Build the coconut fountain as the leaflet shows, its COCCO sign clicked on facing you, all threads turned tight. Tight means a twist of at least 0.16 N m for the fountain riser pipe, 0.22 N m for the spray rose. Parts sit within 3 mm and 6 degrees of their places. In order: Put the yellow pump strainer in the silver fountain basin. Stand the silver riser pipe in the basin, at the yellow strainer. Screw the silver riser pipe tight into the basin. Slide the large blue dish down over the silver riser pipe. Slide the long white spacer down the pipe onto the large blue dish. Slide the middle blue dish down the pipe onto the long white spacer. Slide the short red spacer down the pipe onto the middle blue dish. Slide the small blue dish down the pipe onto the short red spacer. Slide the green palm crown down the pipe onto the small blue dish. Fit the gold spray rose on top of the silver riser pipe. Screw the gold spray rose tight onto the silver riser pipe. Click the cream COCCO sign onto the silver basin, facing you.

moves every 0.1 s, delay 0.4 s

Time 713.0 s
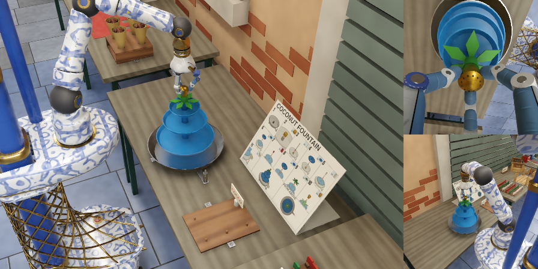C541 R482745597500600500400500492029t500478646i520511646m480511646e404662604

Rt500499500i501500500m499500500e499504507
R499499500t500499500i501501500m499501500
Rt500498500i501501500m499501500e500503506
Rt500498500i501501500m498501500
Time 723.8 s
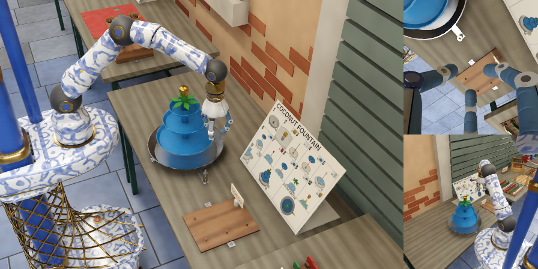C541 R513760544500600500577500436040t500472646i525514647m476514647e439675575

R510517487499482500500
R509518487499482500500
R510517487500482500500
R510517486500482500500
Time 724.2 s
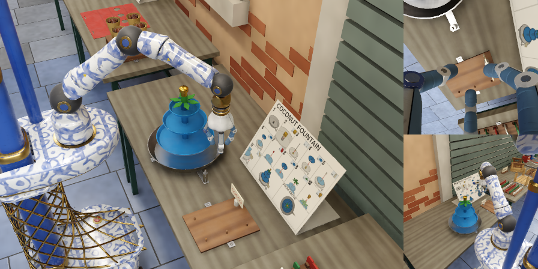C541 R517768538500600500592500461040t500472646i525514647m476514647e445681569

R510518486500482500500
R510519487500482500500
R511519487500482499500
R511520487500482499500
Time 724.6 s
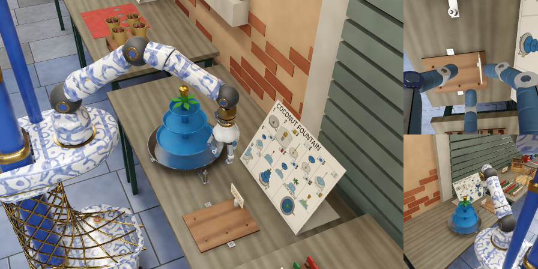C541 R521776532499600500599500487040t500472646i525514647m476514647e449688563

R511520487500482500500
R511519486500482500500
R510517488500484500500
R508515490500487500500
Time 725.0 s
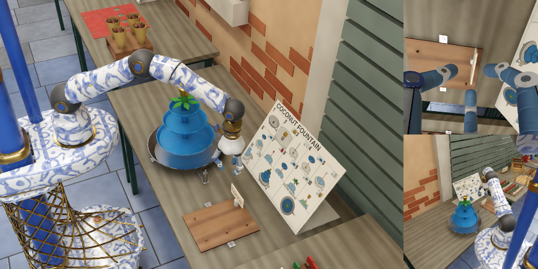C541 R526784527500600500599500515040t500472646i525514647m476514647e454696557

R505511494499491499500
R503506496499494499500
hold
hold
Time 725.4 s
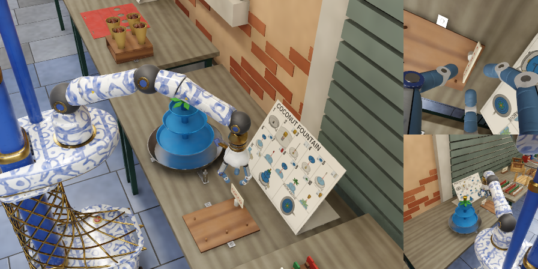C541 R530791522499600500594501535040t500472646i525514647m476514647e457707551

R500500500
hold
R500502500t500502500i497498500m502499500
R502510501t500504500i496497500m504497500
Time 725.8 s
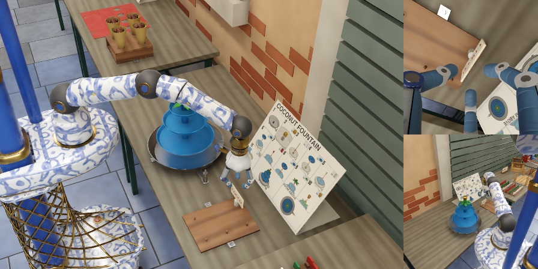C541 R531793521500600499592500540040t500472646i525514647m476514647e458708550

R503520501i496497500
R503526501501499500500t500504500i497498500m503498500
R503527501t500504499i494497498m506497498
R502527501500500500500t500501500i499500500m501500500
R500526500t500503499i494497498m505497498
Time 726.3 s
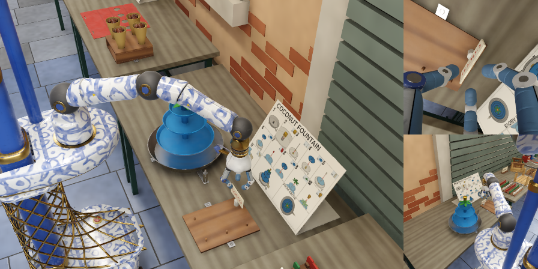C541 R531797521500600500592500540033t500475646i521512647m479512647e459711550

R500522500t500500501i502501501m498501501
R500516500
R500508500i503502501
hold
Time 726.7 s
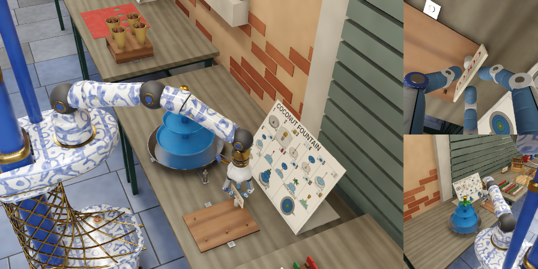C541 R532809522500600500592500540026t500478646i518510646m482510646e460719549

hold
hold
Rt500505500i496497500m505498500
hold
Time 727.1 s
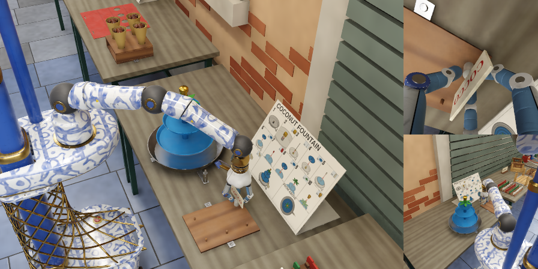C541 R532813522500600500592500540028t500478647i519511647m481511647e461722549

Rt500505500i496497500m505497500
Rt500505500i495498500m505497500
Rt500505500i495498500m505497500
Rt500505500i495498500m505497500
Rt500505500i495497500m505497500
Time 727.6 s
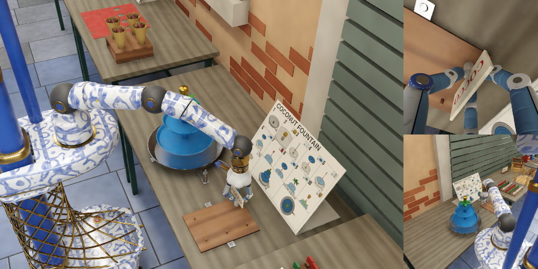C541 R532813522500600500592500540019t500482647i516509647m485509647e461722549

Rt500505500i495497500m505497500
Rt500500499i495497499m501499499
Rt500500499i494496499
Rt500506497i495496496m507495496
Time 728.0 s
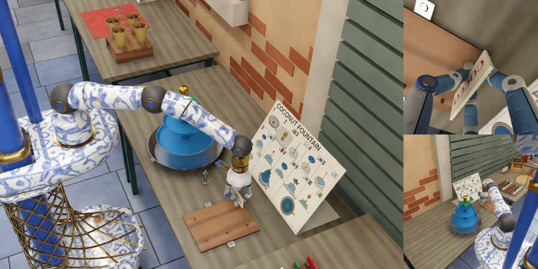C541 R532813522500600500592500540008t500488647i511507647m490506647e461722549

Rt500516493i487492491m516490490
Rt500523488i479487483m524485483
Rt500523486i477485481m524484481
R500494500i477484481
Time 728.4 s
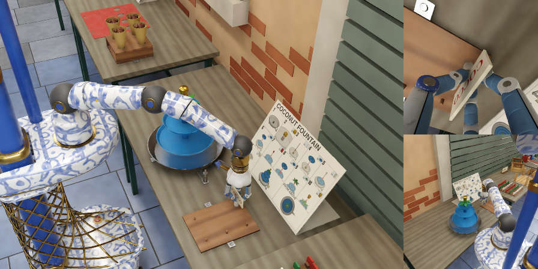C541 R532813522500600500592500540003t500489647i506505647m493505646e461722549

R500485500
R499475502
R496466504e496474509
R490462509
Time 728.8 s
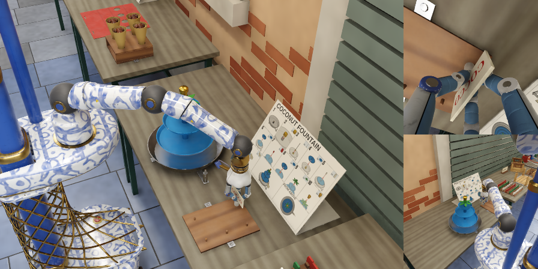C541 R532812522500600500592500540000t500491646i506505646m495505646e461721549

R482464518500499500500
R475470526m522483482
R470478532
R468487535
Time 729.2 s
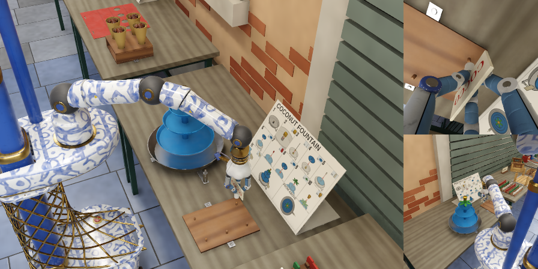C541 R530799524500600500592500540000t500491646i506505646m495505646e459710552

R467494536
R467499535i478484482m521483482
R470501532
R476502526
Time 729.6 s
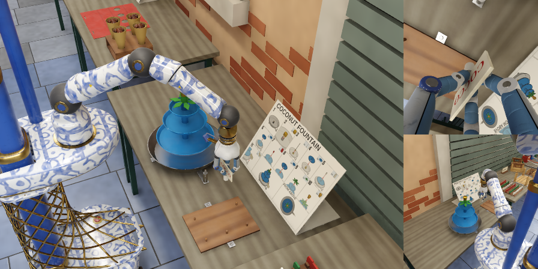C541 R516789538501600500591499541000t500491646i506505646m495505646e450689562

R484502518
R491502510i479483481m521482482
R496501504
hold
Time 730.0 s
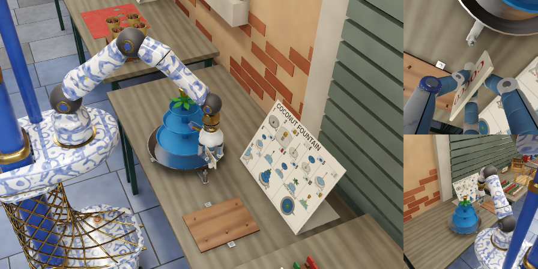C541 R505790550501600499591500541000t500491646i505505646m495505646e442679570

hold
hold
R500508500
R500515500499501500500
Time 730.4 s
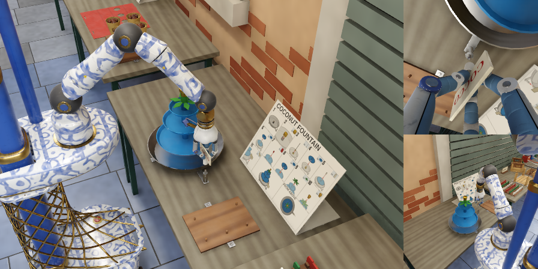C541 R503790553500600500591500541000t500491647i506504646m495504646e441677571

R500516499
R499514500499500501500
R500508500t500523486i480483482m520482483
hold
R500500500
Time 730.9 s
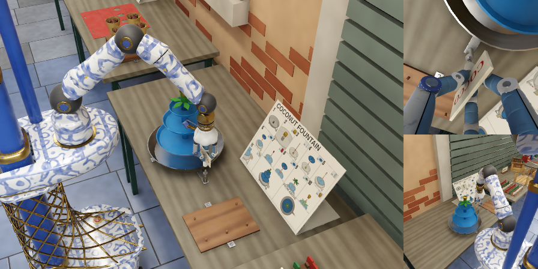C541 R503795552500600499592501540000t500491647i506504646m495504646e443680572

hold
hold
R500502500
R500504500
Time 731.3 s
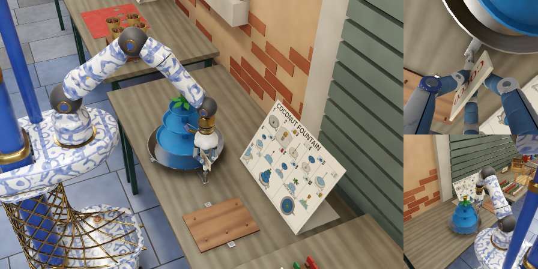C541 R503797552499600498591502541000t500490647i506504646m495504646e445681572

R500506500
R500505500t500523485m519481482
R500505500
R500505500
R500506500
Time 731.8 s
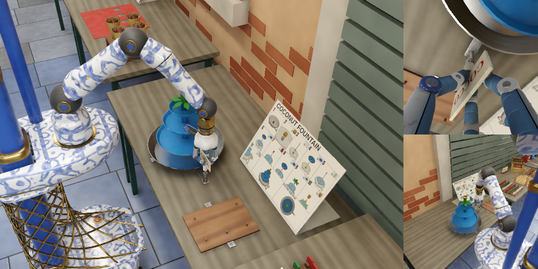C541 R503799553499600498591502541000t500490647i506504646m495504646e445682572

R500506500
R500505500i481483483m519481483
R500505500
R500500500
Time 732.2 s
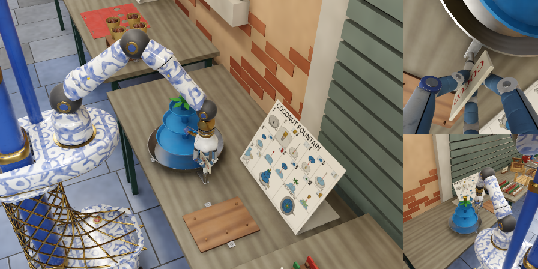C541 R503802553499600498591502541000t500490647i506504646m494504646e446683572

hold
hold
hold
hold
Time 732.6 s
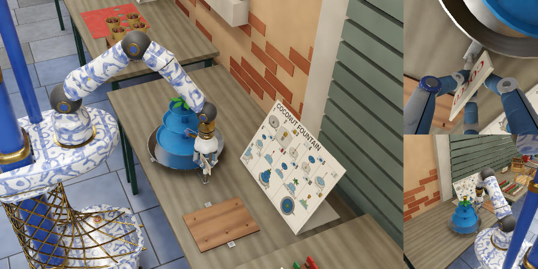C541 R503803553499600498591502541000t500490647i506504646m495504646e447684571

hold
Rt500524485m518481484
R499501500
R499502500500500499500
R500504500
R500505500i482483484
R500506500
R500507500
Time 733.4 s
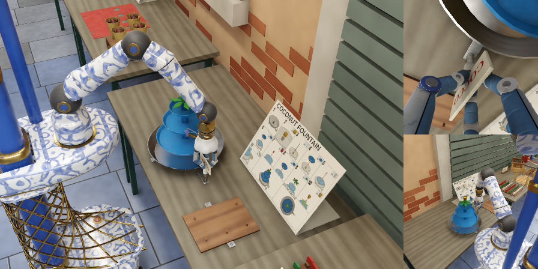C541 R503803552500600498591501541000t500490647i506504646m494504646e447684571

R499508500499500500500
R499509500
Rt500522486i476486480m524485480
hold
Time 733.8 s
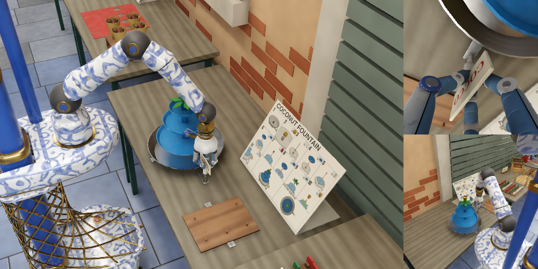C541 R503803552500600498591501541000t500490647i506504646m495504646e447684571

hold
R499506500
R499503500
R499500500
R500498500
R500498500
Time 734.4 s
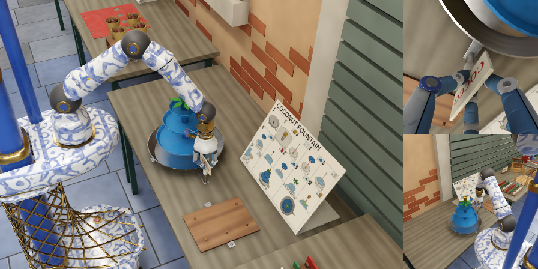C541 R503803552500600497591501541000t500491646i505504646m495504646e447684572

hold
hold
R500497500t500511494i487492491m513492491
Rt500501500i499500500m501500500
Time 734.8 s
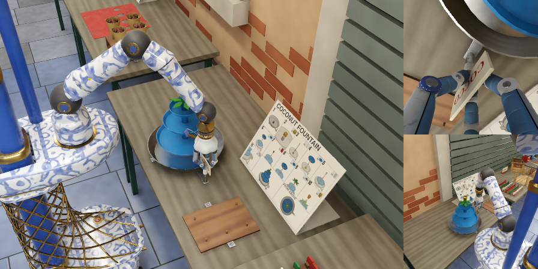C541 R503803552500600497591501541000t500491646i505505646m495505646e447684572

Rt500499500i501500500m499500500
Rt500499500i501500500m499500500
Rt500499499i501500499m499500499
R499497500t500498499i502501499m498501499
R499487500t500492499i509504499m491504499
R499476499t500487500i516507500m484507500
R496463495t500484500i518509500m481509500
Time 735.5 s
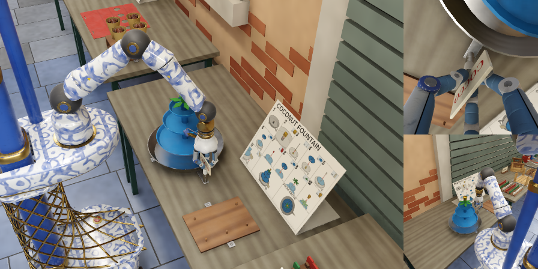C541 R503802552500600497591501541005t500488647i508506647m493506647e446683572

R492454490t500487500i514507501m486507501
R487453481
R482457473
R481461471
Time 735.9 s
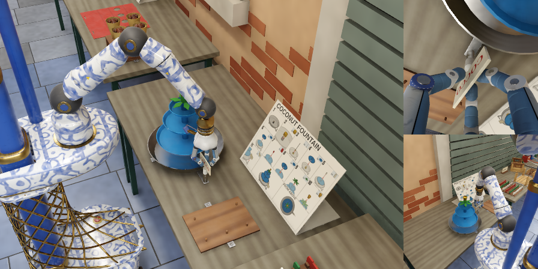C541 R503795552500600497591501541026t500478647i518511646m482511646e442678572

R482465473
R486474479
R492484487
R497492494
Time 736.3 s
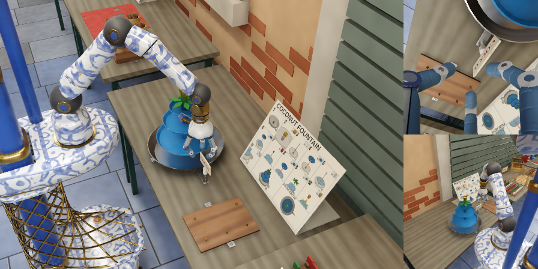C541 R496775543501600497591500541048t500468647i528516646m472516646e430667568

hold
R500500500
hold
hold
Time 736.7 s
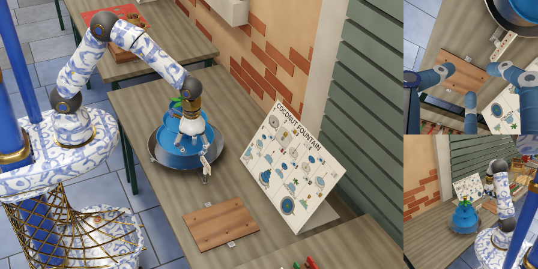C541 R491765535500600497591501541049t500467647i528516646m472516646e425664565

hold
hold
hold
hold
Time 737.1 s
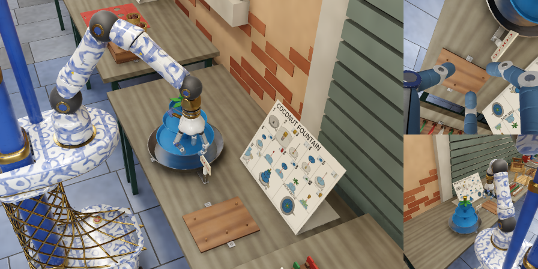C541 R491765535500600497591501541049t500467647i528516646m472516646e425664565

hold
hold
hold
hold
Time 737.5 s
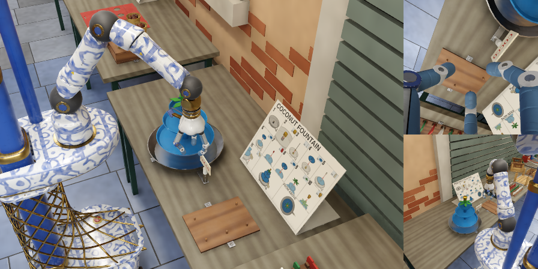C541 R491765535500600497591501541049t500467647i528516646m472516646e425664565

done
